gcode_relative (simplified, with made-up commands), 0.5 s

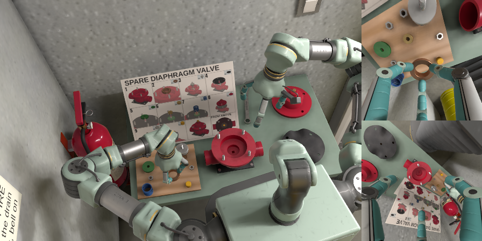R 385 -107 368, 1 19 -98, 3 98 19, 110, tips 0 -65 147, 54 31 147, -54 31 147. L 411 203 91, 0 0 -100, -7 -100 0, 39, tips 0 26 146, 25 -14 146, -24 -13 146. Camera -220 238 1307, 57 -9 -82, -29 -95 -10

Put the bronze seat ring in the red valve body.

T1 G91 G1 X10.0 Y-77.3 Z-85.6 A19.8 B-1.1 C-4.1 S73.2
T1 M100 (thumb) 0.0 12.9 0.0
T1 M100 (index) -14.8 -8.7 -0.1
T1 M100 (middle) 14.8 -8.6 -0.1
T2 G91 G1 X6.3 Y-84.1 Z56.4 A0.0 B-0.2 C-0.4 S24.0
